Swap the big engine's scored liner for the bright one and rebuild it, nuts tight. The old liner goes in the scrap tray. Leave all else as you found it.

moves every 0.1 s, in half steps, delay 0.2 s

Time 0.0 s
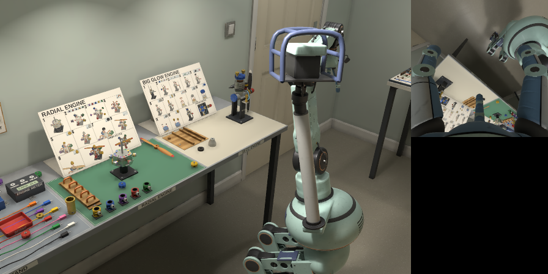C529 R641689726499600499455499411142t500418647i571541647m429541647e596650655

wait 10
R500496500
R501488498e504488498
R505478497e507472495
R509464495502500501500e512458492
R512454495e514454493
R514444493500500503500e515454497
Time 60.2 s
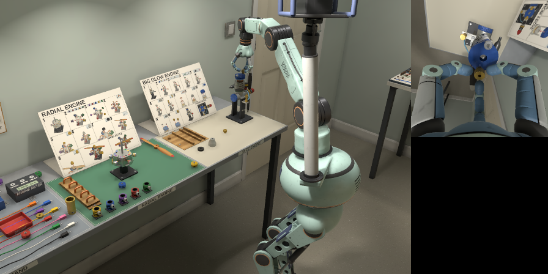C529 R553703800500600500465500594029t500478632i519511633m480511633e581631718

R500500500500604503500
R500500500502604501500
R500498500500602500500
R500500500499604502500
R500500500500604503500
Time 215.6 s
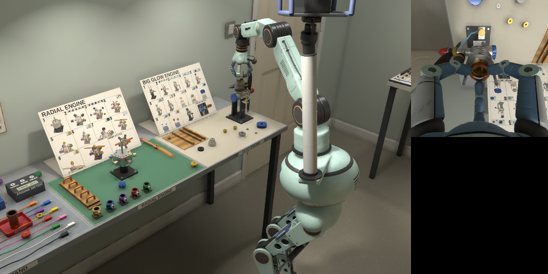C529 R548711796500600500403500474032t500476632i521512632m479511633e578628717

hold
hold
Rt500503499i498497499m502498499
Rt500501500i499499500m501499500
Rt500499500i501501500m499501500
Rt500496500i503502500m497502500
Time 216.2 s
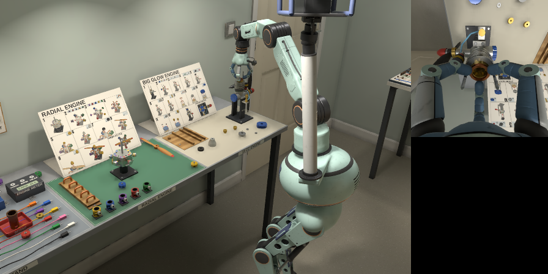C529 R548712796500600500403500474032t500476632i522511633m479511633e578628717

Rt500494500i505503500m495503500
Rt500494500m495503500
Ri503502500
hold
Rm499501500
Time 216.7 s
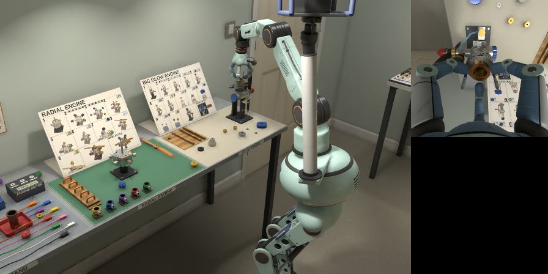C529 R548712796500600500403500474044t500470632i526515633m474515633e578628717

R500502500
R500504500
R500504500
R500504500
R500504500
R500504500
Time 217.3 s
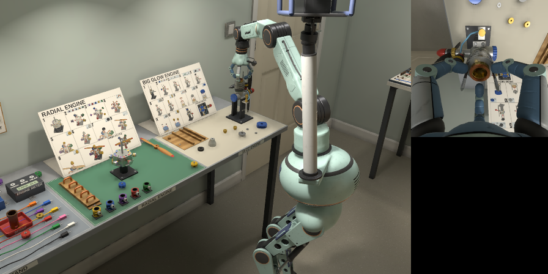C529 R548713796500600500403500474046t500469632i527515633m473515633e578628717

hold
R500502500
hold
hold
R500482500
R500460500
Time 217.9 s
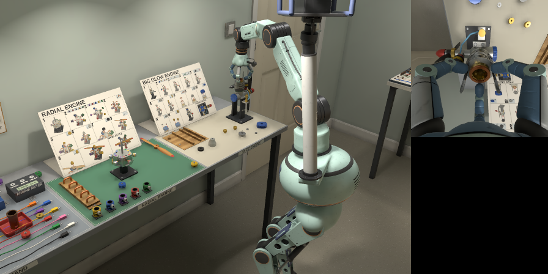C529 R548714796500600500403500474046t500469632i527515633m473515633e578628717

R501436496
R502420488
R502422463
R503436434
R502464410
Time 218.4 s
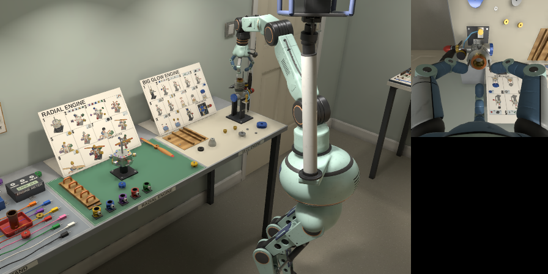C529 R548697793500600500403500474046t500469632i527515633m473515633e580623712

R504494402
R503524406
R502546410
R503564422
R503576432
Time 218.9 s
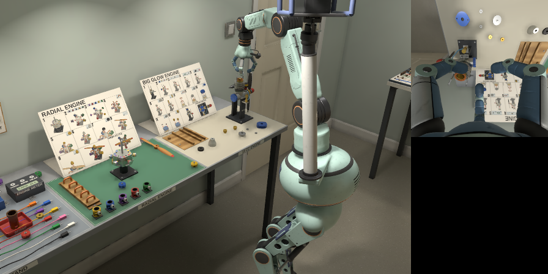C529 R549698768500600501403500474046t500469632i527515633m473515633e584608692

R502582442
R501588446
R501592452
R502594454
R502594460
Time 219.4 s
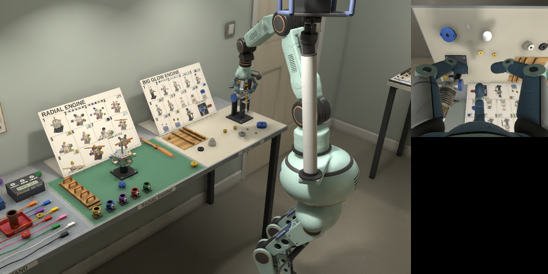C529 R550720752500600500403500474046t500469632i527515633m473515633e582607688

R501596464
R501592474
R499586483
R501574490
R501560496
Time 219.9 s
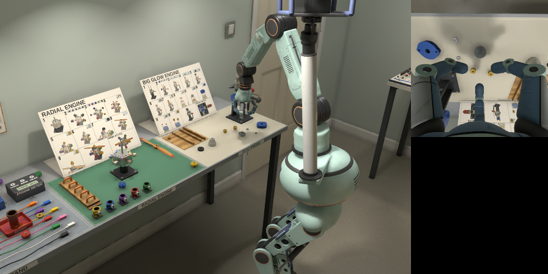C529 R550745743500600500403500474046t500469632i527515633m473515633e576613696

R501542498
R500528500
R500514500
hold
hold
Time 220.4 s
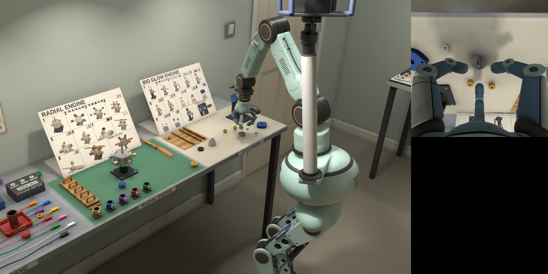C529 R551756742500600500403500474046t500469632i527515633m473515633e572619702

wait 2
R499518502
R500534503
R500546503
R500548503
R500540500
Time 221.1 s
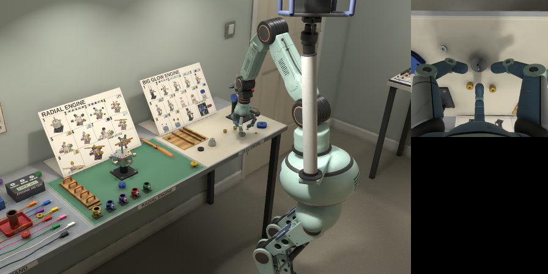C529 R550761743500600500403500474046t500469632i527515633m473515633e570623705

R500528500
R500514500
hold
hold
Rt500503501i495498500m505497500
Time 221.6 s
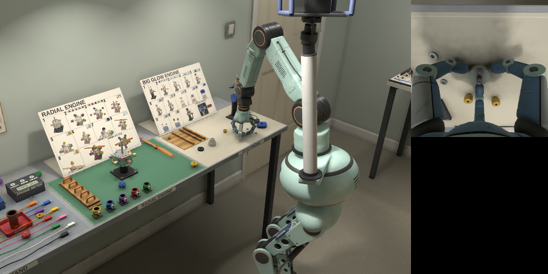C529 R551768743500600500403500474046t500469632i527515633m473515633e567627709

hold
Rt500503500m505497500
Rt500506500i496497500m505497500
Ri496497500m505497500
Rt500500499i499499499m501499499
Rt500501498i496498497m504498497
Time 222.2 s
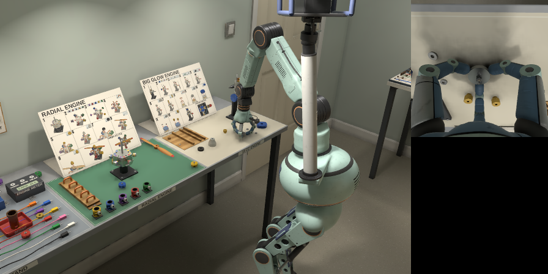C529 R551768743500600500403500474035t500474633i522513633m479512633e567627709

Rt500504497i493496496m507496495
Rt500505497i493496496m508496495
Rm507496496
hold
hold
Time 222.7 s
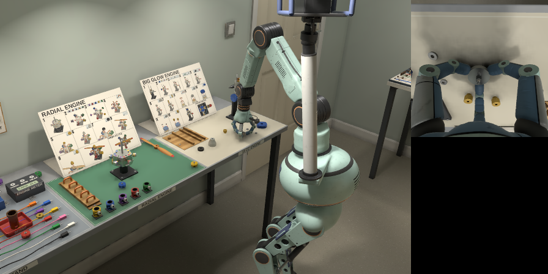C529 R551768743500600500403500474033t500474632i521512632m480512632e567627709

R500496500
R500490500
R500476500
R500460500
R501436498
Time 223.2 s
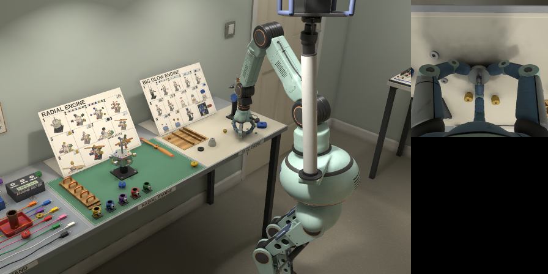C529 R550766743500600500403500474033t500474632i521512632m480512632e568625707

R501414498
R500402503
R501400508
R501400517
R499398526
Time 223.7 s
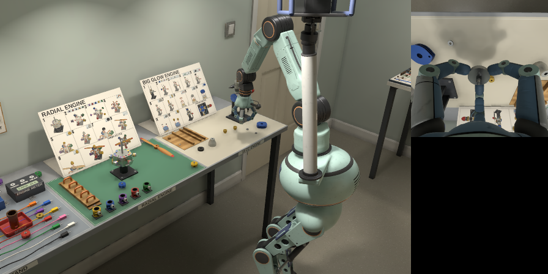C529 R551743744500600501403500474033t500474632i521512632m480512632e576613695

R497400531
R499406536
R499406541
R498406546
R497410547
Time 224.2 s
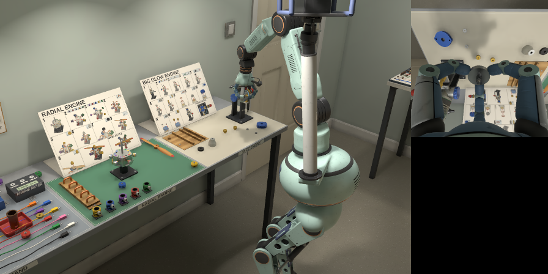C529 R550716753500600500403500474033t500474632i521512632m480512632e583606687

R498410553
R497418560
R497426568
R496442583
R495464593
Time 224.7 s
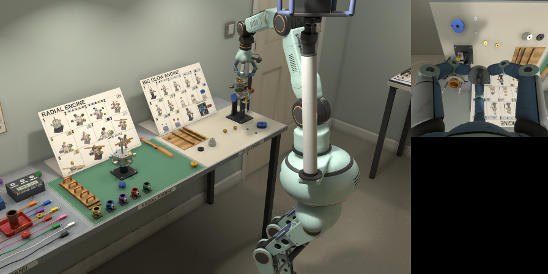C529 R549693768500600500403500474033t500474632i521512632m480512632e584608691

R495492600
R494520597
R497548576
R498566553
R497570529
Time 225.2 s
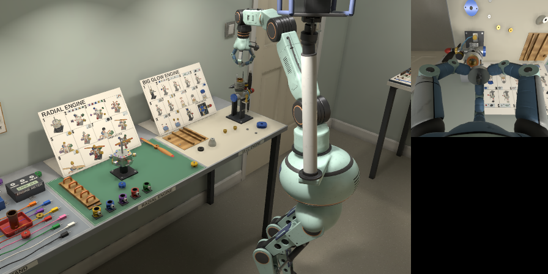C529 R548693792500600499403500474033t500474632i521512632m480512632e580622711

R497560513
R497544503
R500530500502500501500
R500520500509500508500
R500516500517500517500
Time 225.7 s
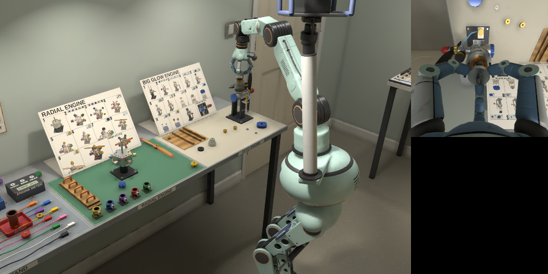C529 R548707796500600500403500474033t500474632i521512632m480512632e579627716

R501510498522500521500
R501508498522500521500
R503508500513500513500
R503508500i493497496m506495497
R500506500502500501500
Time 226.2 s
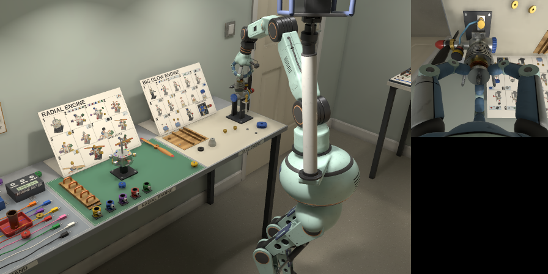C529 R548710796484598516404489473033t500474632i521512632m480512632e583619708

R500504497
R503502497498500499500
R503502497495500496500
R501504498492500491500
R499504502486500486500
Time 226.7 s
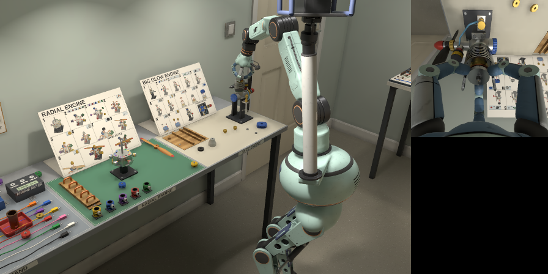C529 R548711795485598515404489473033t500474632i520512631m479511632e583619708

R496506505480500480500
R496506505480500480500
R497504503487500487500
hold
hold
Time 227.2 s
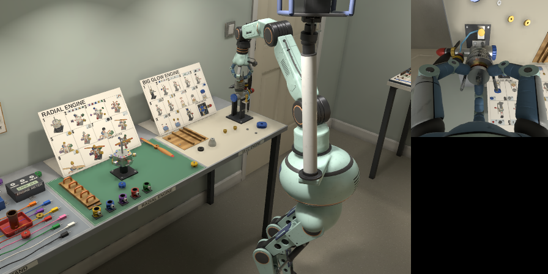C529 R548712796499600501403500474033t500474632i520512631m479511632e578627716

Rt500503499i496497499m506497497
Rt500501500i499499500m502499499
Rt500499500i501500500m499501500
R500502500t500497500i503502500m497502500
Rt500495500i504502500m496502500
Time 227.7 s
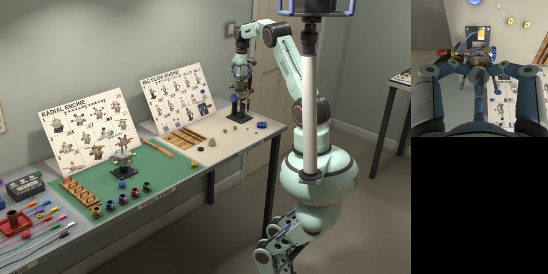C529 R548712796500600500403500474034t500473632i521512631m478511633e578628716

hold
Rt500498500i502501500m497502500
Ri502501501m498502500
Rt500501500i502501501
hold
Rm500501500
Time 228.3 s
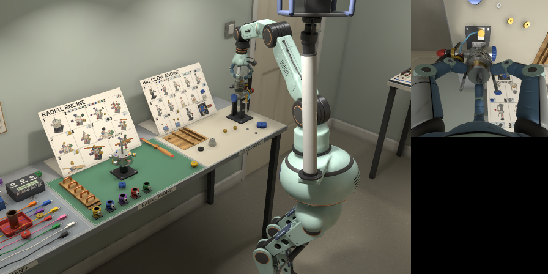C529 R548713796500600500403500474045t500469632i526515632m473515633e578628716

R500496500t500498503i506504507m494504506
R500480500t500494508i509505510m492505510
R501460498t500491509
R505434494
R513416487
R537424468t500499501
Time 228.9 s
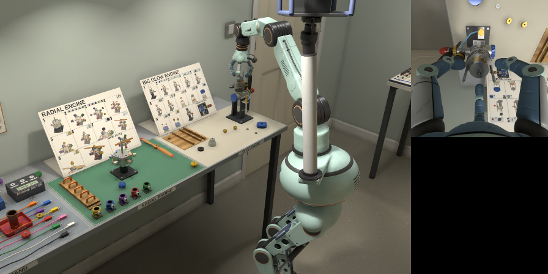C529 R548704795500600501403500474064t500461641i535520642m465520642e579625715

R564446449
R578478438498500499500
R582506433
R575536438
R566560446
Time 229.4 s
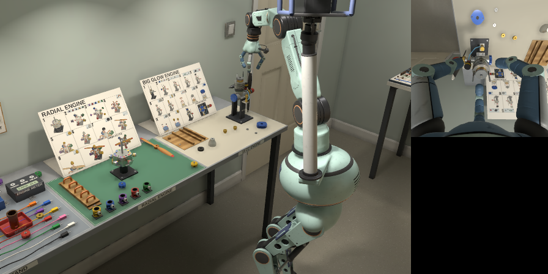C529 R565693782499600501403500474064t500460642i535520642m465520643e588611700

R552582457
R539594470
R527602481
R519608487
R511608491
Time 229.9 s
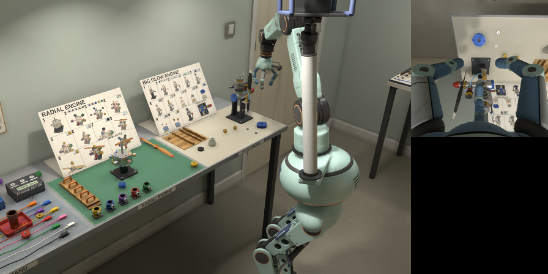C529 R578716771500600500403500474064t500460642i535520642m465520643e591609697

R505610494
R501604498
R502598501
R502580501
R500564500
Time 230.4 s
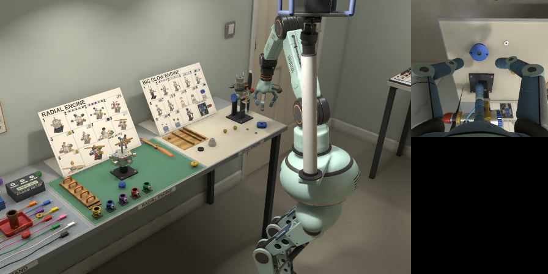C529 R579744770500600500403500474064t500460642i535520642m465520643e588618710

R498546499
R498530499
R500516500
hold
hold
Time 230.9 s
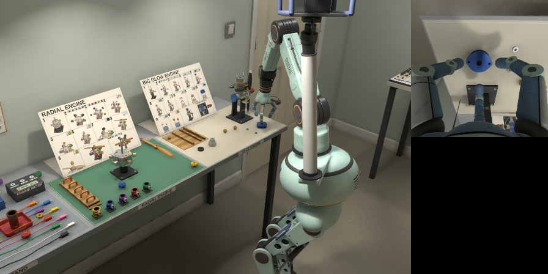C529 R579755770500600500403500474064t500460642i535520642m465520643e586624716

hold
hold
R499514502500506500500
R499532502500512500500
R499542502500514500500
R499544502500512500500
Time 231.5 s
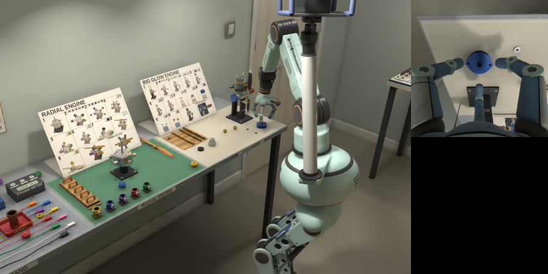C529 R579759770500600500402500478064t500460642i535520642m465520643e586626718

R499536502
R500524500502502501500
R500512500
hold
hold
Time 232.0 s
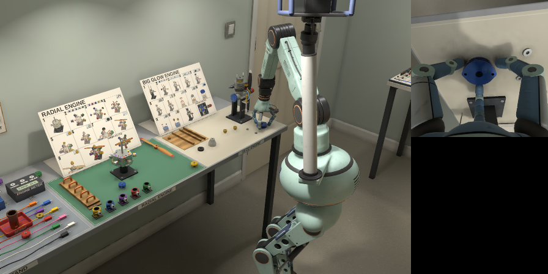C529 R579767770500600500401500484064t500460642i535520642m465520643e585631722

R500502500t500504496i495497494m504498494
R500504500500500500500t500506493
R500504500i496498494m504498494
R500504500i496498495m504498495
R500506500t500499503i499500500m501500500
R500506500t500501504i495497500m505497500
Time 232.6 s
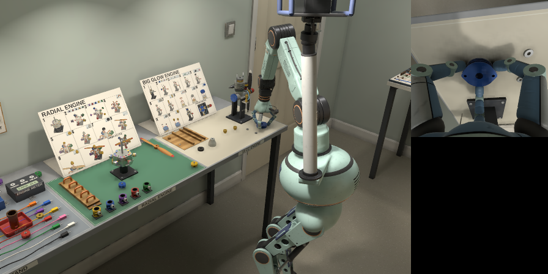C529 R579767770500600500401500484054t500465636i530518636m469518636e584632723

Rt500506501i491495498m509495498
Rt500509499i487493495m513492495
hold
Ri489494496
Ri491494496m510494496
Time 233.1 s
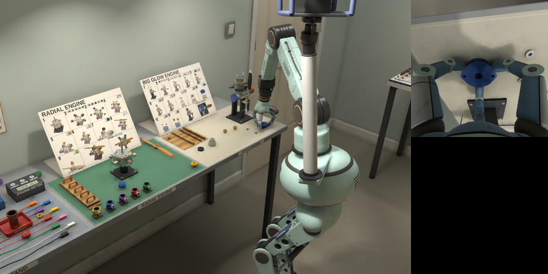C529 R579768770500600500401501484051t500465639i528516635m472516636e584632723

hold
hold
R497502500
R497496500
R498482499
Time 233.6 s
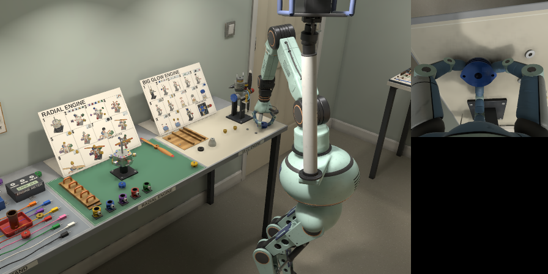C529 R579768770501600500401501484050t500464639i527515635m473516636e584632723

R500462500t500510497m509493496
R500434500i492494497
R501414498
R501400498500498500500m508493497
R501398498t500511496
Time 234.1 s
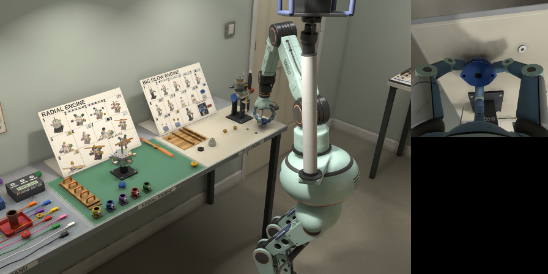C529 R579757770500600500401500484050t500464640i527515635m473516636e586623715

R500394500498496499500
R500396500
R499394502500496500500
R495392503499496502500
R491394505
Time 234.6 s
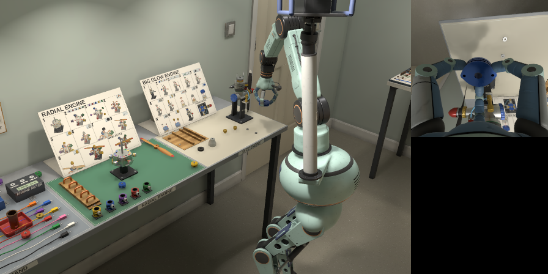C529 R579729770500600501402500481050t500465640i527515636m472516636e590611700

R485396511498496499500
R477402518
R468408526500496500500
R456418536500496500500
R443432546
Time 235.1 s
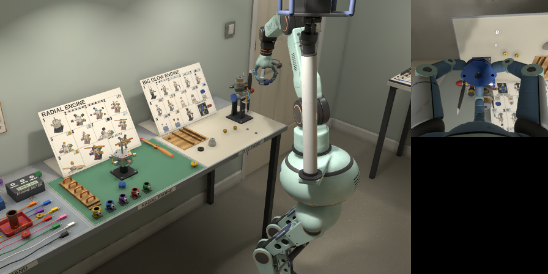C529 R575701773500600500402500478050t500465640i527515636m472516636e591607693

R431456557499496502500
R423478564
R423500564500496500500t500511496i493493497m507492497
R431514557
R451528540
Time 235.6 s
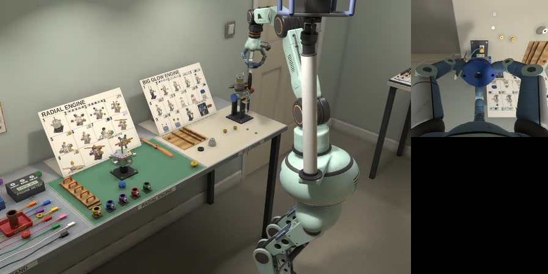C529 R558688787500600500403500475050t500465640i527515636m472516636e584617707

R468538526
R486536514
R496528505
R500514500m508496497
hold
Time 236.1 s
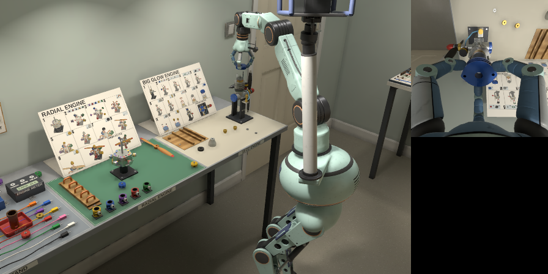C529 R548696796500600500403500474049t500465640i528515636m472513636e579625715

R500500500
hold
hold
hold
R497504500500508500500
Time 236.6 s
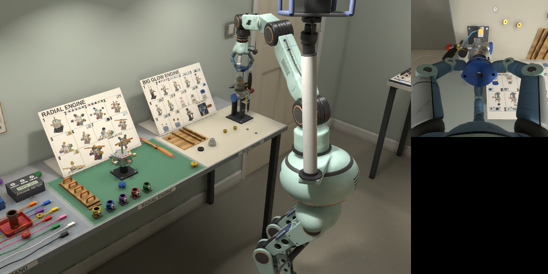C529 R548697796500600500403500474049t500465640i528515636m472514636e579625715

R496510502500516500500
R496514502500512500500
R499514502
R500512500
R501512498i492492496m508497497
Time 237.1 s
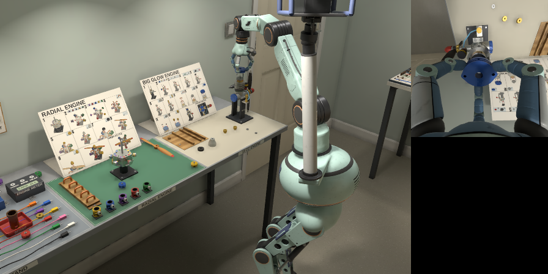C529 R547700796500600500402500481049t500465640i528515636m472514636e579626715

R500514500
R500516500
R498522499
R498522499
R500520500
